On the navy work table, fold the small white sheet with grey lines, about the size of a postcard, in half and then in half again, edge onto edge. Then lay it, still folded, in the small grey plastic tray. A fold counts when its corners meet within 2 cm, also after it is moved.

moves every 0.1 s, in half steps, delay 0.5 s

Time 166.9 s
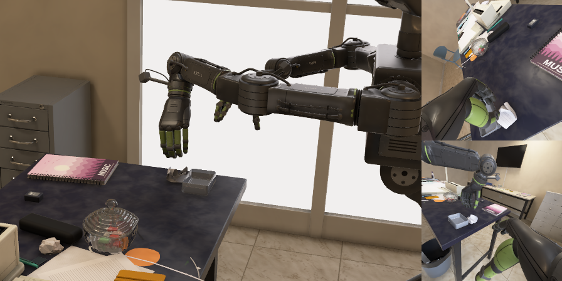C520 R530667736488584446406474480096t515490624i521603625m504603625r488604622l472602603e625629803 L485669682511599510525487596019t515470624i521436625m504436626r488436621l473434609e535618643

Rt500503500i500496500r500496500 L535484443495566519500
Rm500495500 L538490437493572521500
Rt500508500i500497500m500497500l500499500 L541498433492576523500
Rt501518499i500491500m500495500 L543506432492576523500e543498363
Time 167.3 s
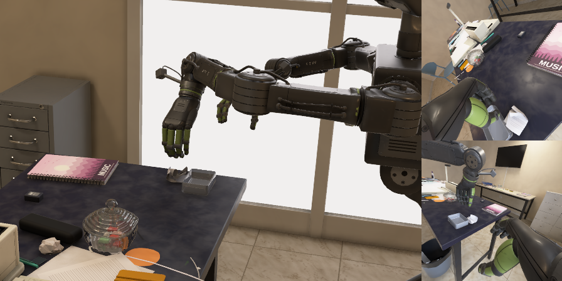C520 R530667735488584446406474480074t515504625i521592626m504594625r488591622l472593608e625629803 L489666674502600506554494584019t515470624i521436625m504436626r488436621l473434609e531612623

Rt500504500i500497500m500498500 L541516431494576523500e560508363
Rt500493500i500502500m500500499 L541524433494574523500e578518360
Rm500501500 L538532437495568521500e591532370
Rm500501500 L535530445495562519500e596532387
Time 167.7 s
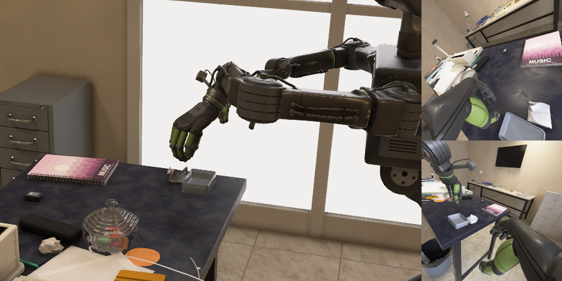C520 R530667736488584446406474480064t515508625i521587626m504588625r488588622l473589609e625629803 L495664661488599503588509546019t515470624i521436625m504436626r488436621l473434609e535609596

L530528452496554516500
L525526459496546514500
L517522468498534510500
L511512479499522508500
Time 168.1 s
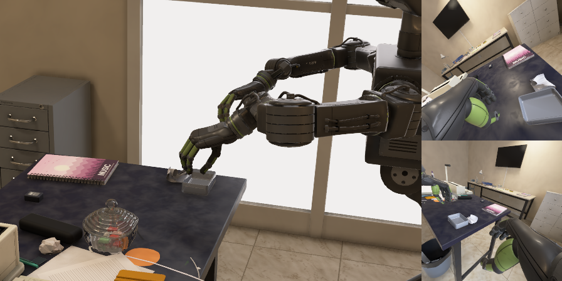C520 R530667735488584446406474480061t515509625i521586626m504586625r488588622l473589609e625629803 L503669647474596509596527494019t515470624i521436625m504436626r488436621l473434609e551613567

L505506491499512504500
L503502496
hold
hold
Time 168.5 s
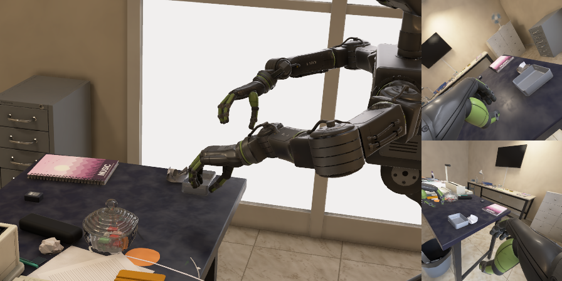C520 R530667735488584446406474480064t515507625i521586626m504587625r488588622l473589609e625629803 L508675639468593516585536461019t515470624i521436625m504436626r488436621l473434609e568617551

hold
hold
R502498500
R502498502 L499498504
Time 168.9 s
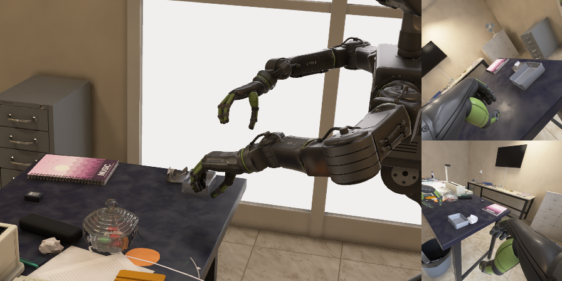C520 R530667735488584446406474480064t515507625i521586626m504587625r488588622l473589609e625629803 L509676637467593518582537457019t515470624i521436625m504436626r488436621l473434609e571618550

hold
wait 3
R500498498498500500500
R499496492492502497500
R498492486487504494500
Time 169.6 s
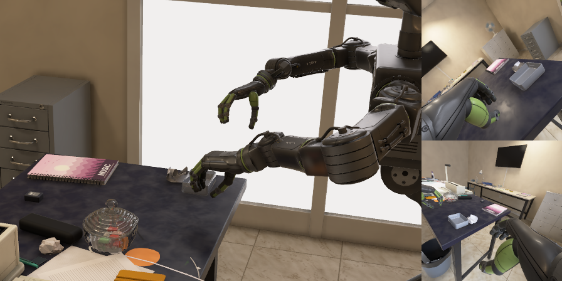C520 R530667736488584446406474480064t515507625i521586626m504587625r488588622l473589609e625629803 L509676638467593518582537457019t515470624i521436625m504436626r488436621l473434609e571618550

R495488479479508491500
R494484475472510486500
R491480468466510483500e482500497
R489474466459512479500e480498497
R485470463453516475500e477504494
R482466461448516470500e475506494
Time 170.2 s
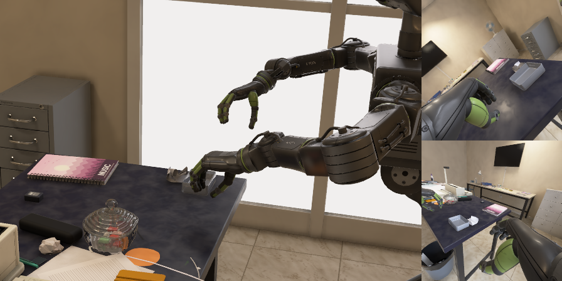C520 R530666733490580441404476484064t515507625i521586626m504587625r488588622l473589609e624629803 L509676638467593518582537457019t515470624i521436625m504436626r488436621l473434609e571618550

R478462458441518465500e471502493 L500496500
R474460460437520460500
R469460463432520453500
R464460468429522449500
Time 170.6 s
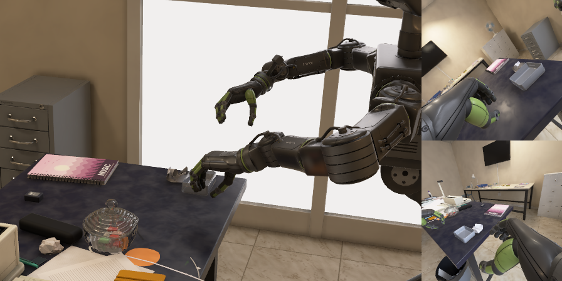C520 R528661726494562422401487498064t515507625i521586626m504587625r488588622l473589609e620630802 L509676638467593518582537457019t515470624i521436625m504436626r488436621l473434609e571618550

R460464472426522444500e462504486
R455466475422522439500e460498486
R450474480421524435500
R448484486420526429500
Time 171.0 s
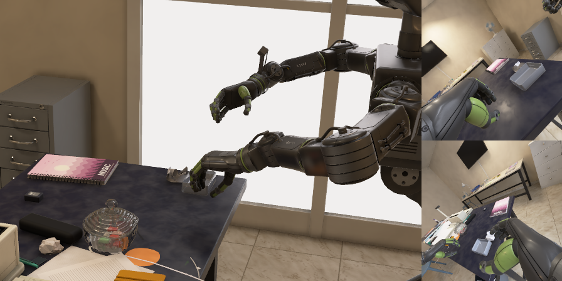C520 R522651716494524403402518511064t515507625i521586626m504587625r488588622l473589609e613631800 L508675638467593518582537457019t515470624i521436625m504436626r488436621l473434609e571618550

R445494491417526424500
R444502497413528420500
R446514506414532418500 L502498500
R451522515416534418500
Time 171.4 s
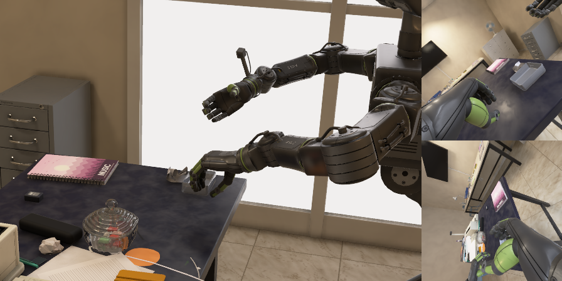C520 R512642710477475406422562502064t515507625i521586626m504587625r488588622l473589609e604632797 L508675638467593518582537457019t515470624i521436625m504436626r488436621l473434609e571618550

R460532522417536418500
R469538528421538421500
R480544527423540421500
R490550525423542421500
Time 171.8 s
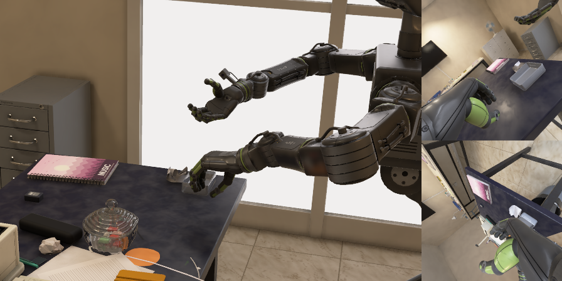C520 R498641710437450440465587465064t515507625i521586626m504587625r488588622l473589609e595631793 L508676638467593518582537457019t515470624i521436625m504436626r488436621l473434609e571618550

R499556518425546422500e481482489
R507556509425550422500e478478486
R510548500425554424500e476480484
R510540485428556428500e467488475
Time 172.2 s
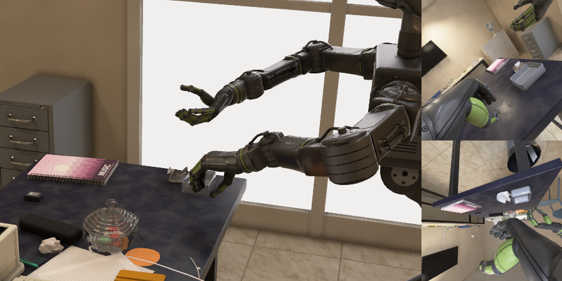C520 R488649716403478487496564423064t515507625i521586626m504587625r488588622l473589609e590628790 L508676638467593518582537457019t515470624i521436625m504436626r488436621l473434609e571618550

R504526474435556437500e468494473
R501514466441556446500e463500466
R498506461445554453500e463502464
R500502458448552458500e469504467
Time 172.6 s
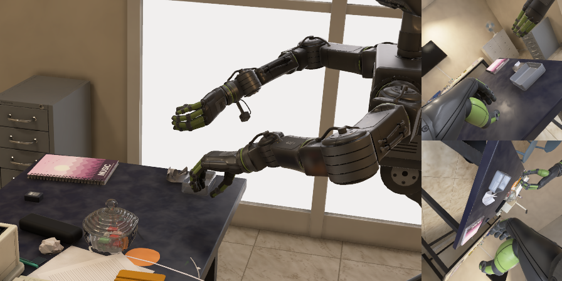C520 R488664721409538517488516402064t515507625i521586626m504587625r488588622l473589609e586624787 L508676638467593518582537457019t515470624i521436625m504436626r488436621l473434609e571618550

R501496456452550460500e469504465
R503496456455550461500e471504465
R505498456459548463500e473506465
R505494456463544466500e475506466
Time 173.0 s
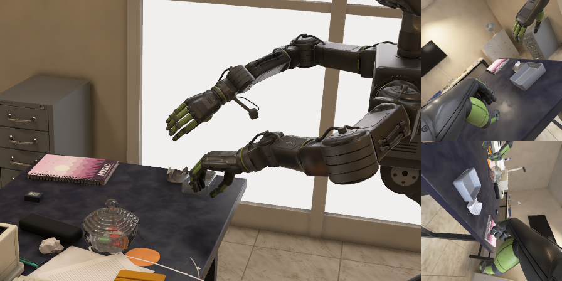C520 R490672714450585518444484419064t515507625i521586626m504587625r488588622l473589609e578623780 L508676638467593518582537457019t515470624i521436625m504436626r488436621l473434609e571618550

R507494457465542466500e479506468
R508492459468540469500e479504468
R510492463472538471500e480500471
R509492467476534474500
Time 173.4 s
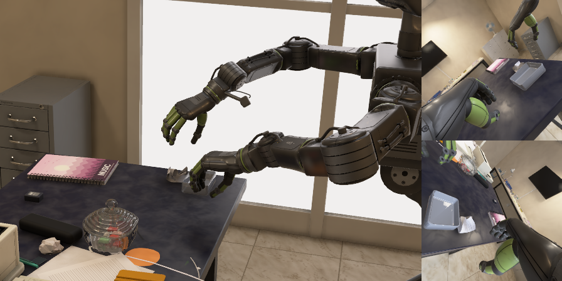C520 R491672703481598500414483452064t515507625i521586626m504587625r488588622l473589609e572624773 L508676638467593518582537457019t515470624i521436625m504436626r488436621l473434609e571618550

R509492469479530477500
R508492473481526479500
R508492477485522481500
R507494483488518484500
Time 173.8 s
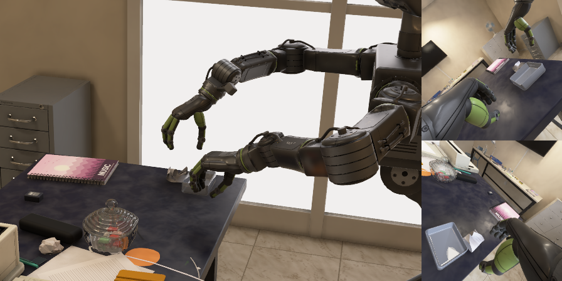C520 R493671694500598481402496479064t515507625i521586626m504587625r488588622l473589609e568625767 L508676638467593518582537457019t515470624i521436625m504436626r488436621l473434609e571618550

R506496485492514489500
R506496489493510491500
R505496495495506495500
R504496499498504498500
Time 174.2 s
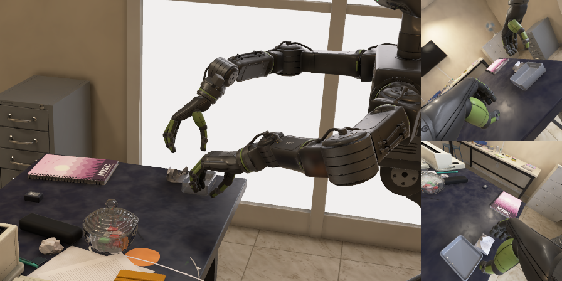C520 R495669687512592464401513502064t515507625i521586626m504587625r488588622l473589609e565626762 L508676638467593518582537457019t515470624i521436625m504436626r488436621l473434609e571618550

hold
hold
hold
hold
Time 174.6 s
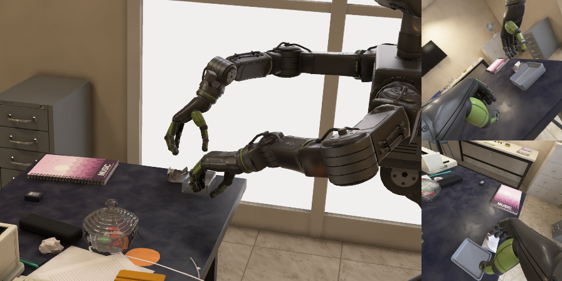C520 R496669684515590458402520509064t515507625i521586626m504587625r488588622l473589609e564626760 L508676638467593518582537457019t515470624i521436625m504436626r488436621l473434609e571618550

R502498502
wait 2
Ri500492500m500491500
Ri501490500
Ri501490500
Ri500491500
Ri499491500
Ri499492500
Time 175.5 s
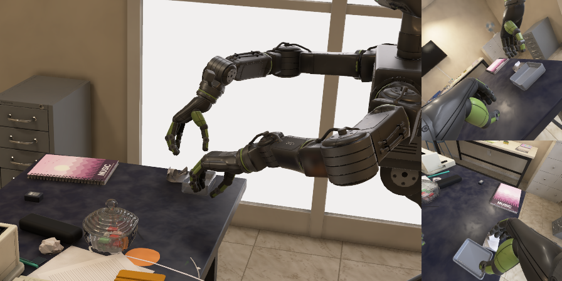C520 R496669684515589458403521510064t515507625i521586626m504586625r488588622l473589609e564626760 L508676638467593518582537457019t515470624i521436625m504436626r488436621l473434609e571618550

hold
hold
hold
R504514501493500503500
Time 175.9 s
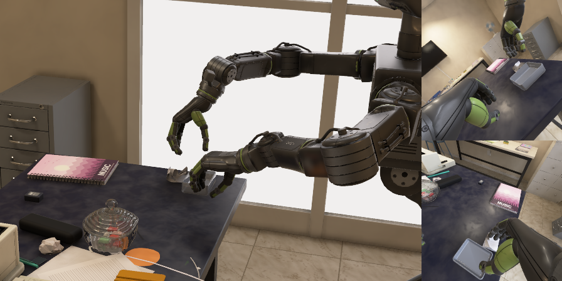C520 R496669684515589458403521510053t515507625i521573626m504578625r488588622l473589609e564626760 L508676638467593518582537457019t515470624i521436625m504436626r488436621l473434609e571618550

R504532499489502504500
R504540501490502502500
R502536500493500503500
R502530498
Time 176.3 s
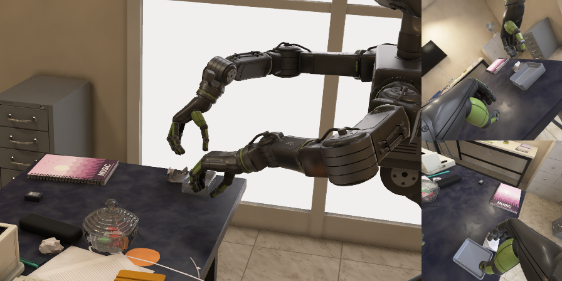C520 R496669684515589458403521510050t515507625i521567626m504578625r488588622l473589609e564626760 L508676638467593518582537457019t515470624i521436625m504436626r488436621l473434609e571618550

R502526500
R502520500
R504516501
R502508500
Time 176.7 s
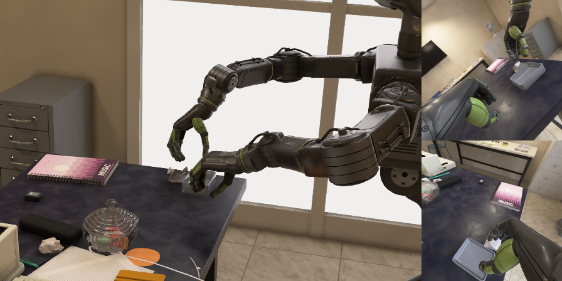C520 R496675683513587452402520509050t515507625i521566626m504578625r488588622l473589609e566632762 L508676638467593518582537457019t515470624i521436625m504436626r488436621l473434609e571618550

hold
hold
hold
R502498502
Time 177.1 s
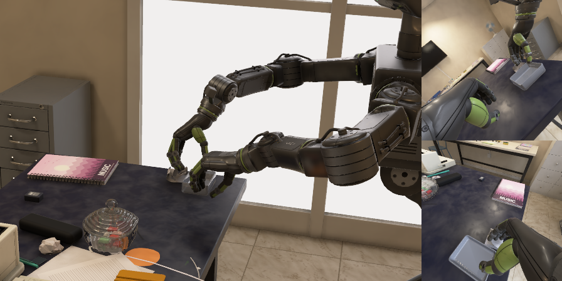C520 R496681683513587452402519509050t515507625i521566626m504578625r488588622l473589609e567635762 L508676638467593518582537457019t515470624i521436625m504436626r488436621l473434609e571618550

R502500502
R502502502
R502504502
R502504500
R504504501
R504504501
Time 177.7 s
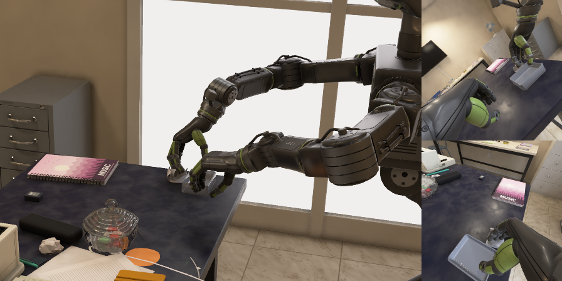C520 R496682683513587452402519509050t515507625i521566626m504578625r488588622l473589609e567636762 L508676638467593518582537457019t515470624i521436625m504436626r488436621l473434609e571618550

R502504502
R502504502
hold
hold
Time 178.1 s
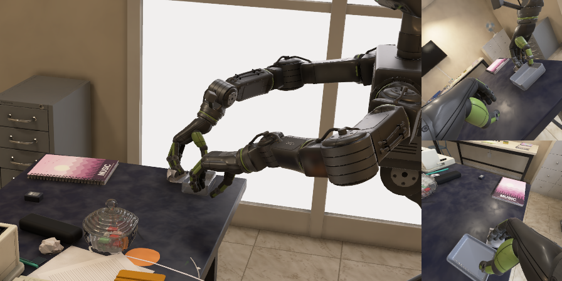C520 R496683683512587452402519509050t515507625i521566626m504578625r488588622l473589609e567636762 L508676638467593518582537457019t515470624i521436625m504436626r488436621l473434609e571618550

hold
R502502500498502500500
R502504500
hold
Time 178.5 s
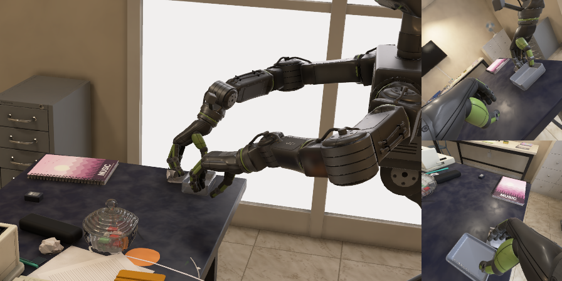C520 R496684683512587452402519509050t515507625i521566626m504578625r488587622l473589609e567637762 L508676638467593518582537457019t515470624i521436625m504436626r488436621l473434609e571618550

hold
R502504500
hold
R504504501
R504504501
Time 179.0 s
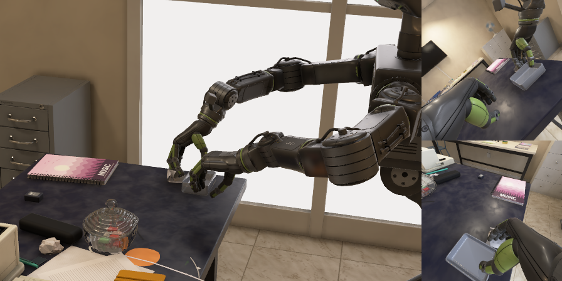C520 R496684683512587451402519510050t515507625i521566626m504578625r488587621l473589609e567637762 L508676638467593518582537457019t515470624i521436625m504436626r488436621l473434609e571618550

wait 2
Ri500508500m500511501
Ri500512501
Ri500512501m500511500
Ri500512500m500508499
Ri500511500
Ri500510499
Ri500509499
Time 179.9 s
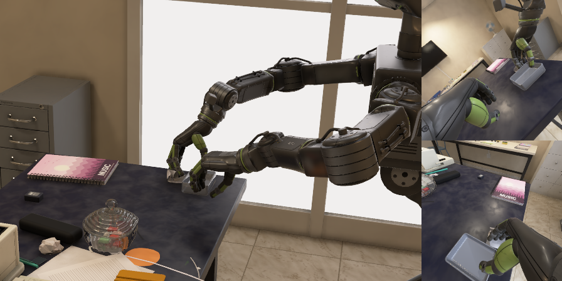C520 R496685683511587451402518510055t515507625i521571626m504583626r488587621l473589609e567637762 L508676638467593518582537457019t515470624i521436625m504436626r488436621l473434609e571618550

Ri500506499
hold
hold
hold
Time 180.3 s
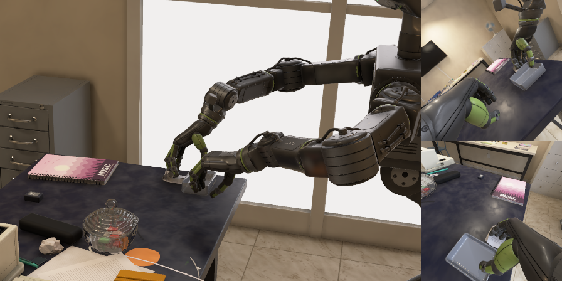C520 R496685683511587451402518510066t515507625i521585627m504592625r489587621l473589609e567637762 L508676638467593518582537457019t515470624i521436625m504436626r488436621l473434609e571618550

R500504500505498493500
R498504498517494482500
R496502499516492474500
R493500505504488472500
R496502514495480477500
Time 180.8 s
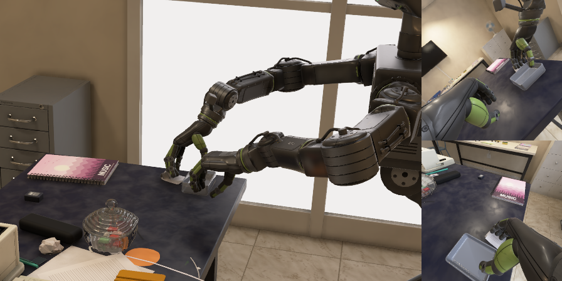C520 R496685683511587451402518509070t515507625i521591626m504593625r489587621l473589609e567637762 L508676638467593518582537457019t515470624i521436625m504436626r488436621l473434609e571618550

R499506520496470487500
R501508522499464496500
R501508520500462500500
R503508519500462502500
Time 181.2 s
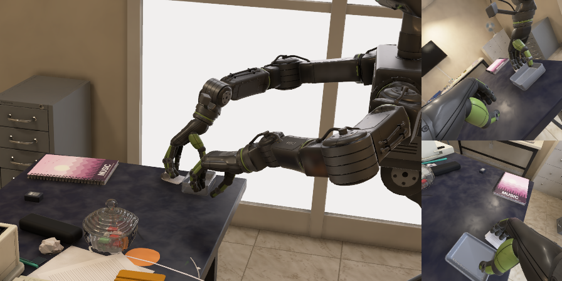C520 R495684683524588460405529507070t515507625i521591626m504593625r489586621l473589609e563633754 L508676637467593518582537457019t515470624i521436625m504436626r488436621l473434609e571618550

R503508519501462504500
R505508519501462508500
R505508519500462510500
R505508521498464512500
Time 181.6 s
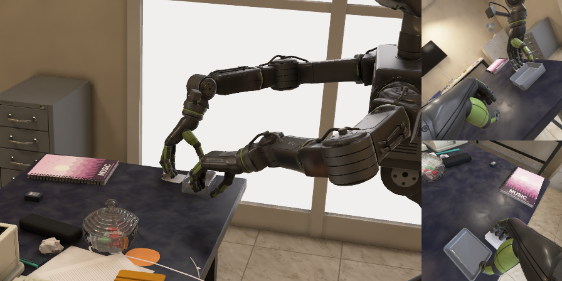C520 R495684687537586465407535486070t515507625i521592626m504592625r489585621l473589609e562634751 L509675638467593518582537457019t515470624i521436625m504436626r488436621l473434609e571618550

R503506519498464514500
R503506519498464514500
R503506519496464514500
R503506519494464513500
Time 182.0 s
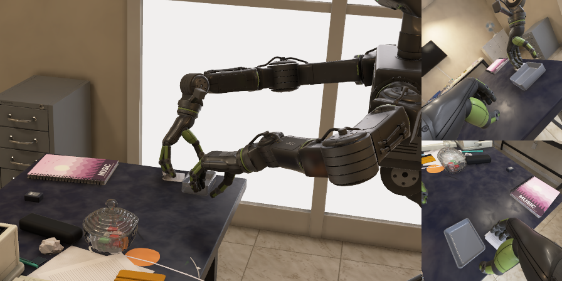C520 R495684691540589478414529458070t515507625i521592625m504592625r489585621l473589609e562635751 L508676638467593518582537457019t515470624i521436625m504436626r488436621l473434609e571618550

R503506519494466513500
R502506516494466513500
R500506516492464513500
R500506514492464513500
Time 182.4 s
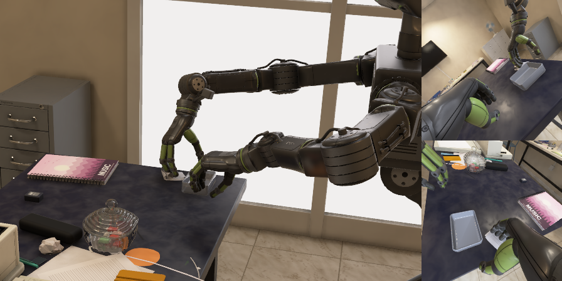C520 R495685694536592486424520439070t515507625i521592625m504592625r489586621l473589609e563637751 L508676638467593518582537457019t515470624i521436625m504436626r488436621l473434609e571618550

R498508514490464513500
R498506512493472509500
R501502506497486506500
R504502503500496502500
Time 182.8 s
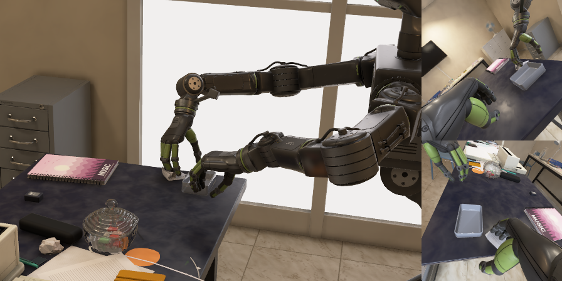C520 R495686698529595490440510420070t515507625i521592625m504593625r488587621l473589609e563639750 L508676638467593518582537457019t515470624i521436625m504436626r488436621l473434609e571618550

hold
hold
Ri500487500m500489500r499489500l497495501
Ri501489501m499492502r497492502l498488503
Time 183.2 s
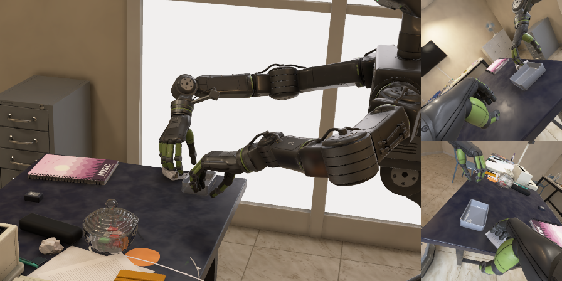C520 R494688700524597490459501409070t515507625i521592625m504593625r488587621l473589609e562639746 L508676638467593518582537457019t515470624i521436625m504436626r488436621l473434609e571618550

Rm499493502r497493502l498488502
Ri501494501m499494502r499493501l499488501
Ri500493501m500492501r500491500l499490501
Ri500492501m500491501r500491500l501490500
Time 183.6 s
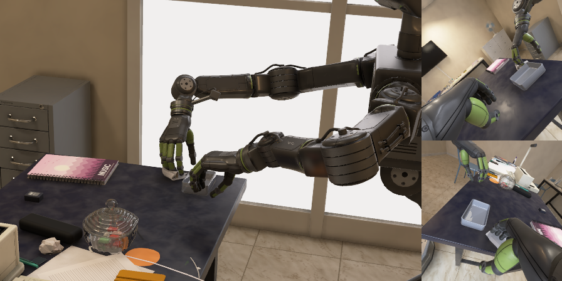C520 R494688700523597489459500409068t515507625i521589626m504591625r488585622l472588609e562639747 L508676638467593518582537457019t515470624i521436625m504436626r488436621l473434609e571618550

Ri500491500m501491500r500492500
Ri499490499m501491499r500492500l501497499
Ri499489499m501490499r501491499l501498499
Ri499491499m500491499r501491499l501498499
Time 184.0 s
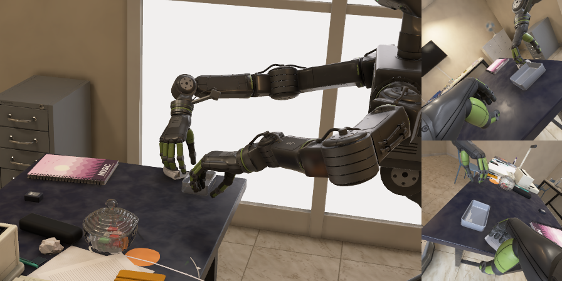C520 R494687700523597489459500409057t515507625i522577627m503581627r486575623l469572612e562639746 L508676638467593518582537457019t515470624i521436625m504436626r488436621l473434609e571618550

Ri500494499m500491499l501497499
Rm500494499l501497499
Rl501497499
hold
